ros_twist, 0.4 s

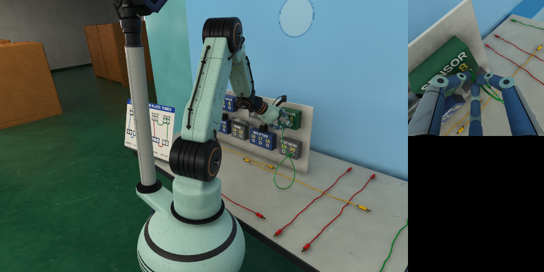R 574 81 261, 70 -35 -62, -71 -35 -61, 9, tips 0 -19 146, 8 4 141, -9 4 142. Base. Camera -413 -542 738, 57 71 -41, 75 -65 -7

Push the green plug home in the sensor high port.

twist: {linear: {x: -0.033, y: -0.001, z: -0.002}, angular: {x: 0.00, y: 0.00, z: 0.00}}
gripper: {position: 0.015}
thumb: {thumb_x: 0.000, thumb_y: 0.000, thumb_z: 0.000}
index: {index_x: 0.000, index_y: 0.000, index_z: 0.000}
middle: {middle_x: 0.000, middle_y: 0.000, middle_z: 0.000}
cmd_vel: {linear: {x: 0.001, y: 0.000}, angular: {z: -0.001}}
